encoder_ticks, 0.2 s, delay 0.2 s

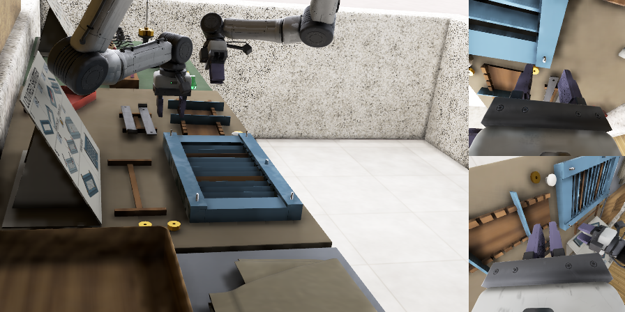R joints 33 28 -56 85 79 -103 -24, 380 -139 953, -62 22 -76, -72 25 65, 12. L joints 10 28 -65 118 21 -95 50, 243 86 910, 0 0 -100, 33 94 0, 46. Torso joints 557. Base. Camera -1182 840 1412, 77 -53 -36, -53 -84 9
2419,2364,1409,3020,2946,878,1777,12,2161,2372,1308,3393,2284,962,2611,46,557,0,0,2048

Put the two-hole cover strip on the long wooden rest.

2418,2364,1409,3020,2946,878,1778,12,2160,2372,1308,3394,2284,962,2612,46,557,-58,19,2048
